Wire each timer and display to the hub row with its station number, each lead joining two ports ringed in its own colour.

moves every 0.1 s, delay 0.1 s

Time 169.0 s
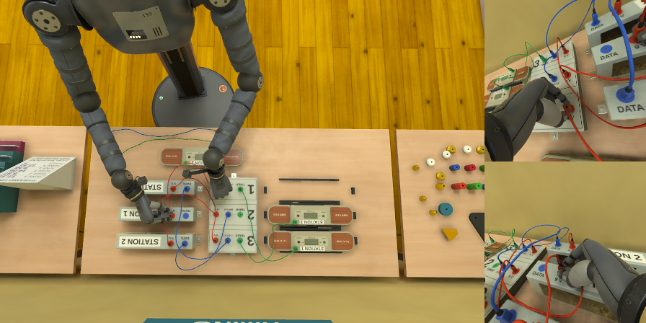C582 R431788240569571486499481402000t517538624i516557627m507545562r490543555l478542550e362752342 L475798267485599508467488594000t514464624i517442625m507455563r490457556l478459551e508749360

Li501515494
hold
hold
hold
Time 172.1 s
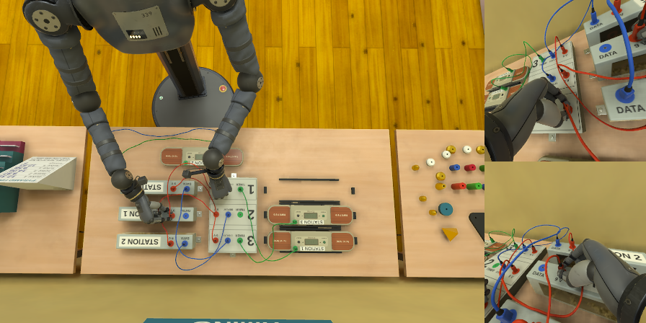C582 R431788240569571486499481402000t517538624i516558627m507545562r490543555l478542550e362752342 L474800266485599506467489594000t511463623i517444625m507455563r490457556l478459551e508749359

L502508504499500499500
L502509505499500499500
hold
hold
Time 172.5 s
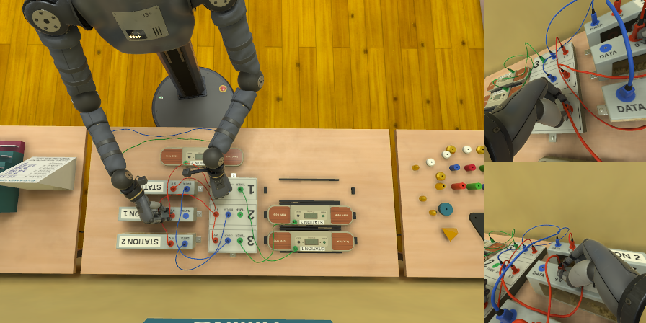C582 R431788240569571486499481402000t517538624i516558627m507545562r490543555l478542550e362752342 L475800266486599504467492594000t512463623i517444625m507455563r490457556l478459551e509749361

Lt510472487i504525488
hold
hold
hold
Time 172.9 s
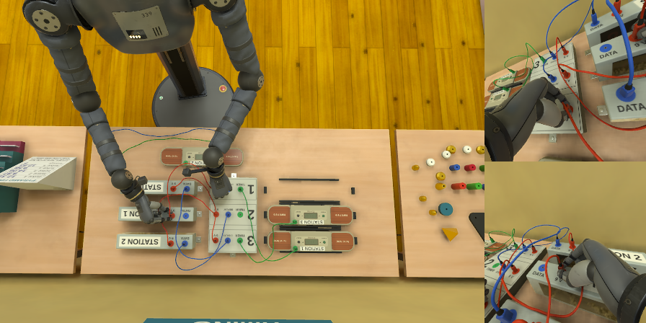C582 R431788240569571486499481402000t517538624i516557627m507545562r490543555l478542550e362752342 L475800266486599503467492594000t513464624i516444625m507455563r490457556l478459551e509749361

L502509505500499499500
L502510506499499499500
L502510506
hold
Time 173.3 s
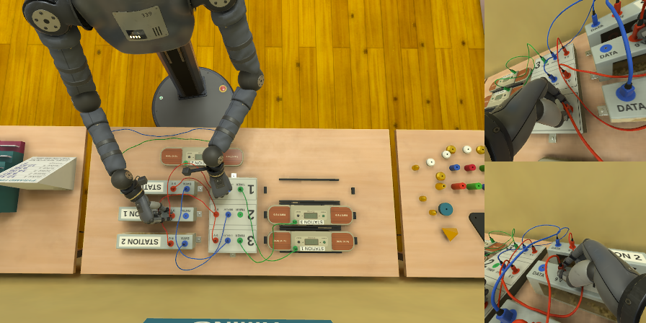C582 R431788241569571486499481402000t517538624i516557627m507545562r490543555l478542550e362752342 L475800266487599501467495594000t514464624i516444625m507455563r490457556l478459551e509750362

hold
L503511506501500499500
L504511506
L504511506
